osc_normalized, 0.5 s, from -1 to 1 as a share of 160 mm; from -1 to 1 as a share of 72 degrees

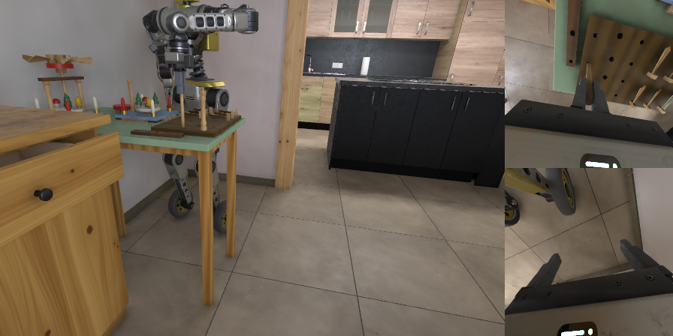R -143 -290 469, -7 5 -100, 6 -100 -5, 110. L 501 343 934, 0 0 -100, -97 -26 0, 10. Base. Camera 1265 1021 1032, -83 -42 -36, -47 88 4

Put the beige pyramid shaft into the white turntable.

[0.000, 0.000, 0.000, 0.000, 0.000, 0.000, -1.00, -0.224, -0.541, 0.379, 0.000, 0.000, 0.000, 1.00, 0.000, 0.000, 0.000]
